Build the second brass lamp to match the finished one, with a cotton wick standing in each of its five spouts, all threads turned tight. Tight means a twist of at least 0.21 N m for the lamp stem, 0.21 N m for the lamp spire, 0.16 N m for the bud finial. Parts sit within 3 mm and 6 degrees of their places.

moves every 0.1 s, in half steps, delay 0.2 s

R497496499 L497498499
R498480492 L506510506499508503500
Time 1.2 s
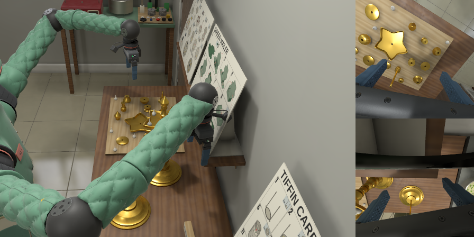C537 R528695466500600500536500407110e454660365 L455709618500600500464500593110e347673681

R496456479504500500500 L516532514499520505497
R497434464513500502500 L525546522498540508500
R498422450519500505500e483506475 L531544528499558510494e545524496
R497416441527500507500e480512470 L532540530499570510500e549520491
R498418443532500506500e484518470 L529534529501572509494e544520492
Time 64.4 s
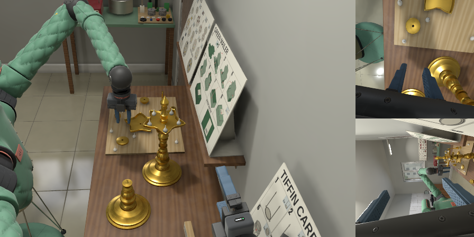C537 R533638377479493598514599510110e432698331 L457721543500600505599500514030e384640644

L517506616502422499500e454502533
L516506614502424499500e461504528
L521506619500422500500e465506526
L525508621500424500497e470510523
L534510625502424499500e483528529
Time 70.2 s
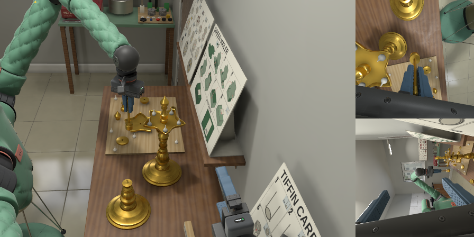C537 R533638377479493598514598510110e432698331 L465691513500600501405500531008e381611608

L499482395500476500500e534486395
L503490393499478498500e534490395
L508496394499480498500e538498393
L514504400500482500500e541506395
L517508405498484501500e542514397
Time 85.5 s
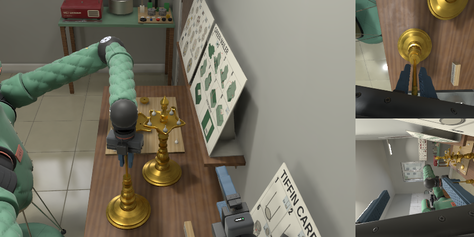C537 R533638377479493598514599510110e432698331 L469712464500600500600500495019e437664586

L498496501500396500500
L498496501499392498500e480454479
L497498502499394498500
L497494502500396500500e477456474
L498496501500394500500
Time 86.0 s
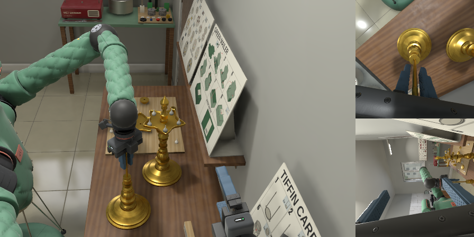C537 R533638377479493598514599510110e432698331 L469712464501600501551499586019e428647584

L498496501499396498500e474452469
L497498502499396498500
L497496502499394498500e470450462
L497496502499396498500
L497496502499396498500e465452454
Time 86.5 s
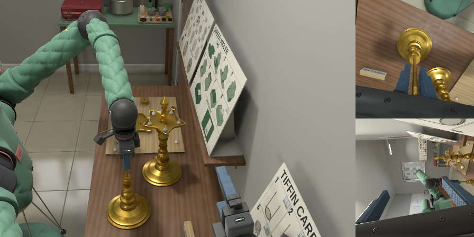C537 R533638377479493598514599510110e432698331 L469712464500600501466499594019e421635579

L497498502500394500500
L497496499500396500500e464456445
L498496501499394498500
L497496502499404498500e465462442
L497496502499440498500
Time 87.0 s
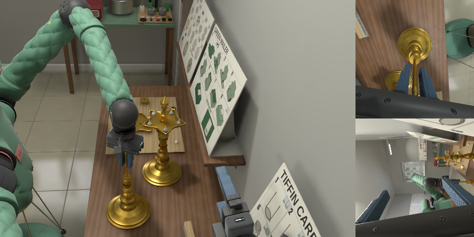C537 R533638377479493598514599510110e432698331 L469712464500600501403500523019e408619569

L498496501499480498500
hold
L499498503500500500481
hold
hold
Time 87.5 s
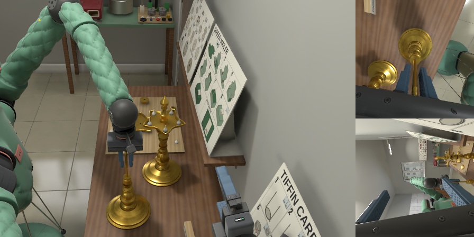C537 R533638377479493598514599510110e432698331 L470712464500600500401500486015e401613563

hold
hold
hold
L498496501500544500500
L498496501500588500500e558554533
L498496501500606500500
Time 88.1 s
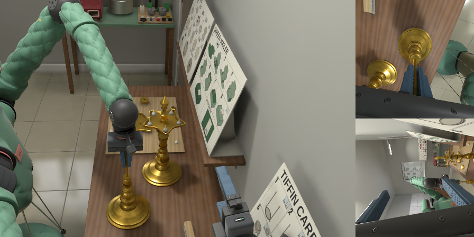C537 R533638377479493598514598510110e432698331 L469712464500600500400500498008e403615565

L497496499500606500500e563566534
L496496500498608501500e561568531
L496496500498608501500
L496496500499606503500e560574525
L496496500499608503500
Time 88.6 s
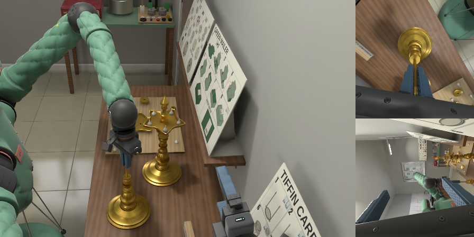C537 R533638377479493598514599510110e432698331 L469712464501600501435500576008e414626574

L496496500499604503500e552572513
L496496500500606504500
L497496502502604503500e547570504
L497496502502608503500
L497496502502606503500e541566498
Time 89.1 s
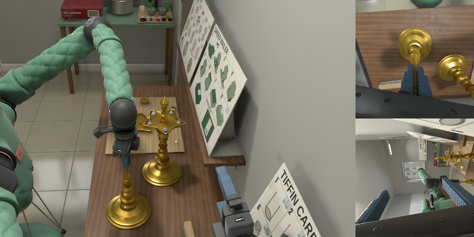C537 R533638377479493598514599510110e432698331 L470712464501600500527500596007e425642583

L497496502503604501500
L497496502503606501500e534560491
L497496502503604501500
L497496502503606501500e528554488
L498496504503606501500
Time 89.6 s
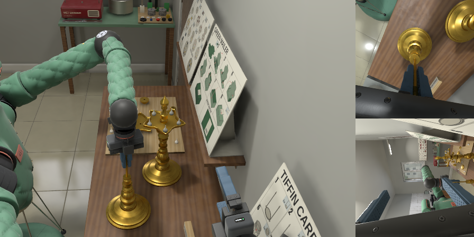C537 R533638377479493598514599510110e432698330 L469712464500600499598500521008e435660586

L498496504502604499500e525548487
L498496504502606499500
L497496502502604499500e521546485
L497496502500608500500
L497496502500608500500e518544484
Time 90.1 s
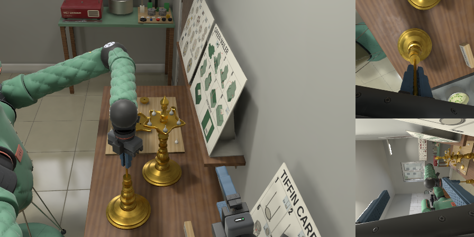C537 R533638377479493598514599510110e432698330 L469712464500600500578500438008e439670586

L497496502500606500500
L498496501501606502500e517542482
L498496501501606502500
L497496502501604502500e515538482
L497496502501606502500
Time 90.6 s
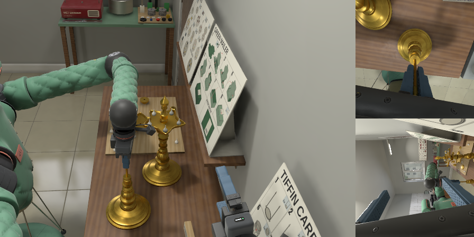C537 R533638377479493598514599510110e432698330 L469712464501600500491500400008e443680585

L497498502503604501500e512534481
L497496502503598501511
L497496502503562501500
L497498502503522501500
hold
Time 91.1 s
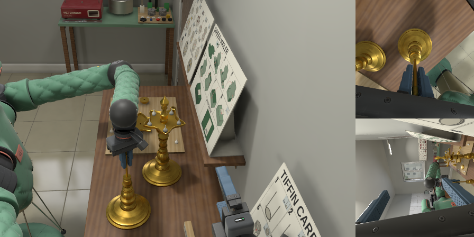C537 R533638377479493598514599510110e432698330 L469712464500600500415500447019e446689584

L497498499500500500500
hold
hold
hold
L497496502500456500500e499488494
L497496502500412500500
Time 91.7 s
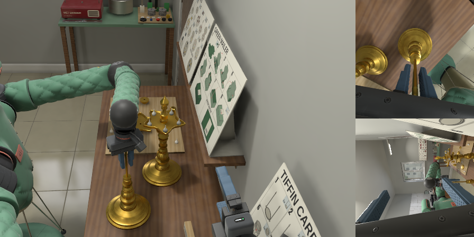C537 R533638377479493598514599510110e432698330 L469712464500600500413500451019e446690583

L497496502499394498500
L497496499499394498500e493472497
L498496501500396500500
L497496502500394500500
L497498502499396498500e492472495
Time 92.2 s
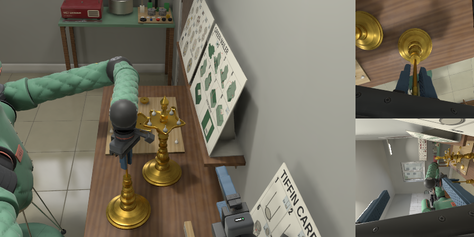C537 R533638377479493598514599510110e432698330 L469712464500600500466500406019e444684585

L497498502499396498500
L497494502500394500500e490464492
L498496501500394500500
L497496499499394498500e489464490
L496498500500398500500
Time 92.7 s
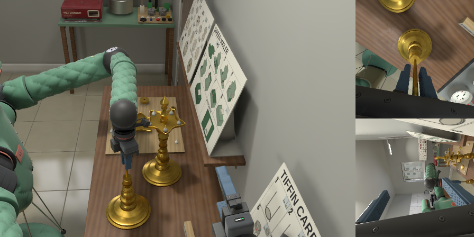C537 R533638377479493598514599510110e432698331 L469712464500600501559500419019e441674586

L497496502500394500500e487462489
L498496501499394498500
L497496502499396498500e484460486
L497496502497394499500
L498496501499396498500e482458483
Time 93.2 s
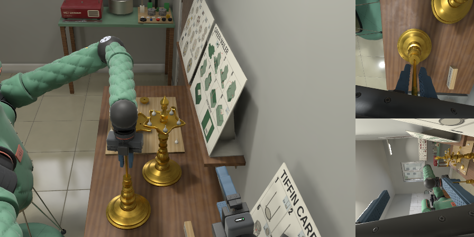C537 R533638377479493598514599510110e432698331 L469712464500600501600499505019e436662586

L498496501500396500500
L496496500500396500500e481456476
L497496502499394498500
L497496502499394498500e474452473
L497496502498396501500
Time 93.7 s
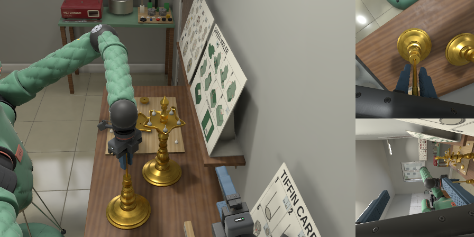C537 R533638377479493598514599510110e432698330 L469712464500600501552499586019e429649584

L498496501498396501500e473454467
L498496501499394498500
L497496502501394497500e468450459
L496496500499396498500e468454456
L497496499499398498500e468456452
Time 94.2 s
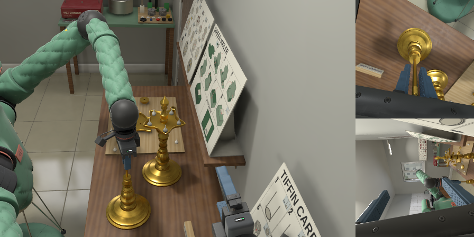C537 R533638377479493598514599510110e432698331 L469712464500600501447500585019e417630577

L498496501500396500500e465456446
L497496502500396500500
L497496502499404498500e467462445
L497498502499438498500
L498496501499476498500
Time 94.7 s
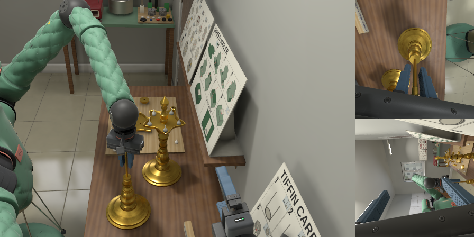C537 R533638377479493598514599510110e432698331 L469712464500600501400500505019e404616566

hold
L498498501500500500481
hold
L496496500
hold
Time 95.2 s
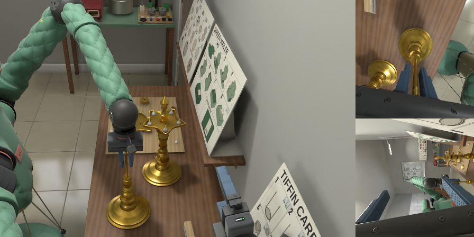C537 R533638377479493598514599510110e432698331 L470712464500600501401500486019e403614564

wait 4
L497494502
hold
hold
L497494502500544500500e534532510
L497494502500588500500
L497494502500604500500e564564536
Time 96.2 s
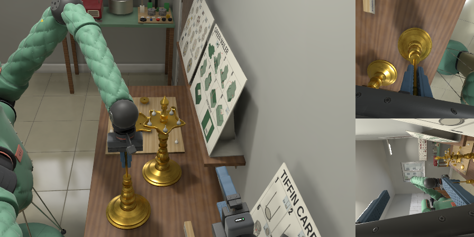C537 R533638377479493598514599510110e432698331 L469712464500600501401500490008e403614564

L496494500498606501500e561566531
L496494500498604501500
L496494500499604503500e561572526
L496494500499606503500
L496494500499606503500e554572516
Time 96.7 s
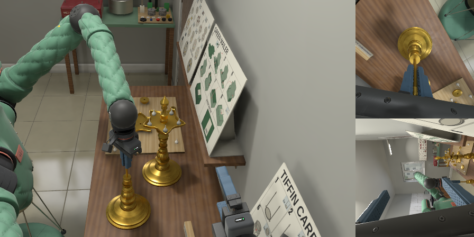C537 R533638377479493598514599510110e432698331 L469712464501600501435500576008e415627575

L496494500500604504500
L494494501500604504500e548570506
L495494503502604503500
L495494503502606503500e541566498
L495494503502606503500
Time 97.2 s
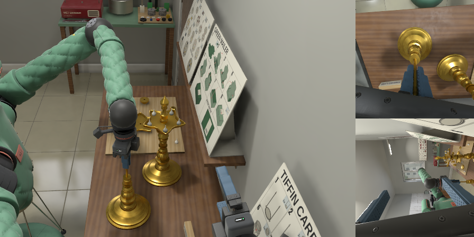C537 R533638377479493598514599510110e432698330 L469712464501600500527500596008e426643583

L497494502503606501500e537562491
L497494502503604501500
L497494502503604501500e529552487
L497494502503606501500
L497494502503604501500e525550487
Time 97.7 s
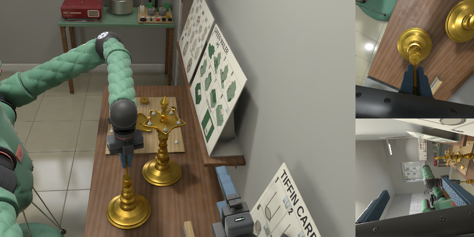C537 R533638377479493598514599510110e432698330 L469712464500600499598500520008e435661586

L497494502502604499500
L497496502502606499500e522548486
L497496502502608499500
L497496502500606500500e520544483
L497496502500604500500
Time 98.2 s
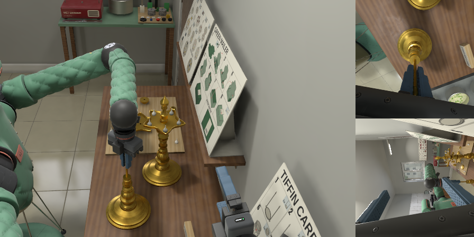C537 R533638377479493598514599510110e432698330 L469712464500600500578500437008e439671586

L497496502500606500500
L497496502501606502500e517544482
L497496502501604502500
L497496502501606502500e513536483
L497496502501606502500
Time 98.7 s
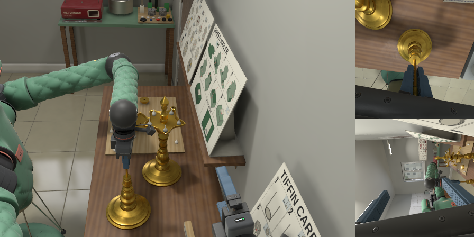C537 R533638377479493598514599510110e432698330 L469712464501600500492500400008e443681585

L497496502503606501500
L497496502503598501511e511530479
L497496502503562501500
L497496502503524501500
hold
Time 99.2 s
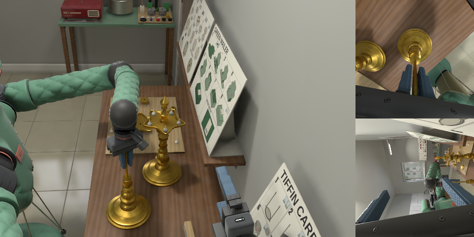C537 R533638377479493598514599510110e432698331 L469712464501600500415500447019e446690584

L497498499500492500500
L497498499500458500500
L497496502500424500500e498486497
L497496502499406498500
L496496500499400498500e495474496
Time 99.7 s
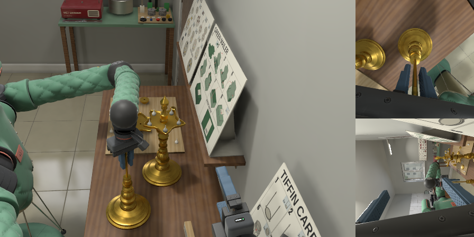C537 R533638377479493598514599510110e432698331 L469712464500600501425500434019e446690583

L496496500500402500500
L498496501500402500500e494474494
L498498501500402500500
L497496502499404498500e492472495
L497496502499404498500
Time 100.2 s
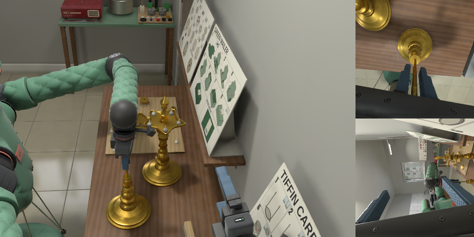C537 R533638377479493598514599510110e432698330 L469712464500600501516501401019e443680585

L497494502499402498500e491470494
L497498502500404500500
L498496501500412500500e492472491
L498498501500444500500
L496496500500480500500
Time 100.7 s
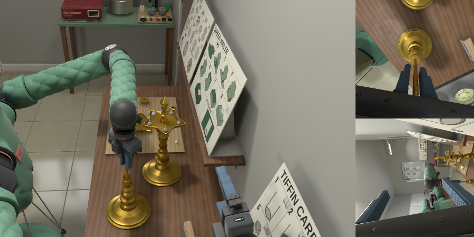C537 R533638377479493598514599510110e432698331 L469712464500600501587500450019e439670586

hold
L498496501500500500481
hold
hold
hold
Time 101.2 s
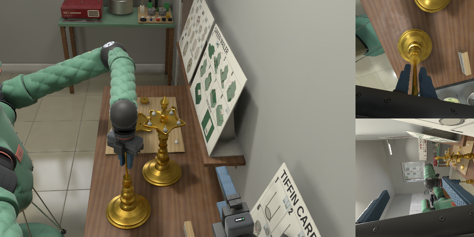C537 R533638377479493598514599510110e432698331 L469712464500600501591500458019e439669586

hold
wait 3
L497498502500538500500
L497498502500578500500e517538490
L497498502500592500500
L496498500500592500500
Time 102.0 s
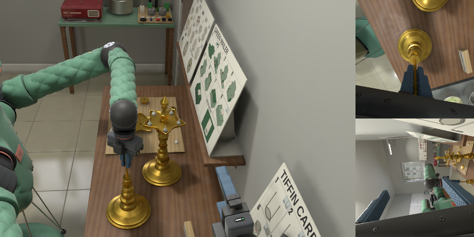C537 R533638377479493598514599510110e432698330 L469712464500600501581500441007e440672586

L496498500501592502500e516538483
L496498500501594502500e511526487
L497498502501594502500e503500489
L497498502501594502500e503502489
L497498502501592502500
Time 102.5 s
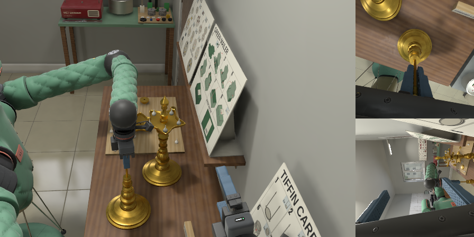C537 R533638377479493598514599510110e432698331 L469712464501600500507500400007e442678586

L497498502501592502500e506510487
L497496502503592501500e500488488
L497496502503586501500
L497496502503554501500e507512484
L497496502503520501500
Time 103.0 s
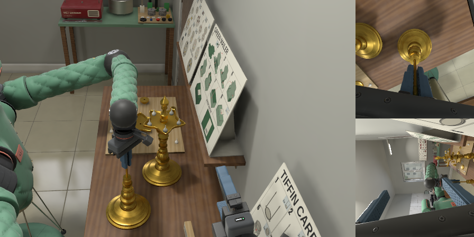C537 R533638377479493598514599510110e432698331 L469712464501600499435500424007e442678586

hold
hold
L497496502502500499516
hold
hold
hold
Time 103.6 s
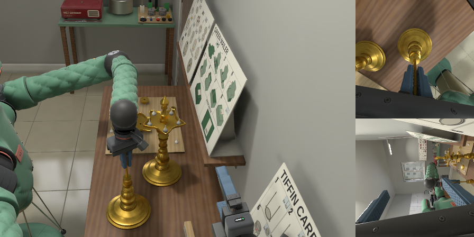C537 R533638377479493598514599510110e432698331 L469712464500600500418500442008e442679586

hold
R497496502
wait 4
L497498502
hold
hold
hold
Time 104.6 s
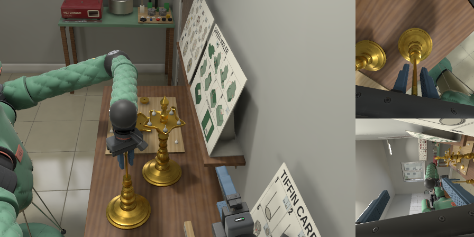C537 R533638377479493598514599510110e432698331 L469712464500600501418501442024e442679585

L488472512
L479446527
L465448554499498498500
L453468580497496499500e479496569
L453484596497492499500e473504587
L458498600496486498503e470514593
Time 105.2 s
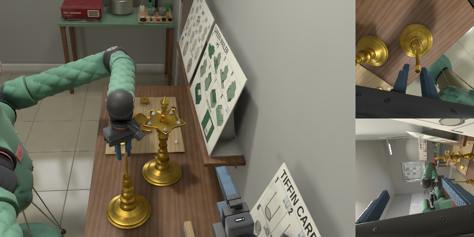C537 R533638377479493598514598510110e432698331 L464704472501600500419501441024e438675596

L467508602495484496500e466524598
L476512603495482496507e462528598
L489516605495480496500e457534599
L501520605494478494506e454536594
L512526605493476493500e450540591
